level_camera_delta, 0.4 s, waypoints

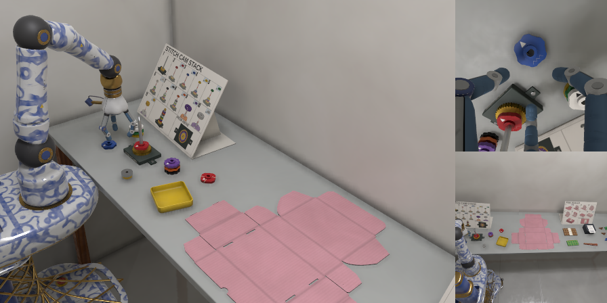R -375 881 1489, 0 100 -1, 59 0 81, 65, tips 0 -41 146, 35 20 147, -35 21 147. Base. Camera 1719, 1 54 84, 100 -2 0

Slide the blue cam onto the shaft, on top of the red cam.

R462514504501500501499t500500500i500500500m501500500
